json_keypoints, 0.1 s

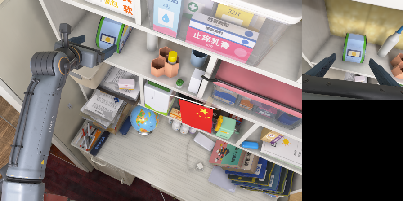R 187 647 1598, 33 74 -59, 92 -40 0, 114. Camera 328 41 2314, 4 46 -89, 100 -7 1
{"arm": {"points": [147.6, 557.7, 1668.6, 125.1, 673.5, 1597.9, 248.2, 619.5, 1598.0]}}

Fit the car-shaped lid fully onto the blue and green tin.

{"done": true}
